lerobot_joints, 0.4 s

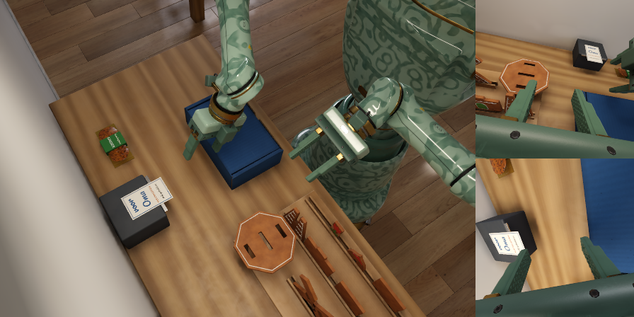R joints 110 14 -104 74 -126 84 -46, 656 -66 975, 44 -2 -90, -90 6 -44, 71. L joints 106 40 -97 135 62 -107 128, 529 115 1047, 89 -8 -46, -9 -100 -1, 50. Torso joints 270. Base. Camera 871 313 1793, -29 -34 -89, -80 59 3
{"right_j1.pos": 110.4, "right_j2.pos": 14.0, "right_j3.pos": -103.5, "right_j4.pos": 74.4, "right_j5.pos": -125.9, "right_j6.pos": 83.8, "right_j7.pos": -46.1, "right_grip.pos": 64, "left_j1.pos": 106.1, "left_j2.pos": 39.7, "left_j3.pos": -97.2, "left_j4.pos": 135.4, "left_j5.pos": 61.6, "left_j6.pos": -106.5, "left_j7.pos": 128.1, "left_grip.pos": 46, "t1.pos": 270.4, "forward.pos": 0.0, "left.pos": 0.0, "turn_left.pos": 0.0}

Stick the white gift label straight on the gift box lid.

{"right_j1.pos": 104.7, "right_j2.pos": 6.5, "right_j3.pos": -104.5, "right_j4.pos": 58.4, "right_j5.pos": -138.8, "right_j6.pos": 67.8, "right_j7.pos": -39.1, "right_grip.pos": 64, "left_j1.pos": 106.1, "left_j2.pos": 39.7, "left_j3.pos": -97.2, "left_j4.pos": 135.5, "left_j5.pos": 61.6, "left_j6.pos": -106.5, "left_j7.pos": 128.1, "left_grip.pos": 46, "t1.pos": 270.4, "forward.pos": 0.0, "left.pos": -0.1, "turn_left.pos": 0.0}
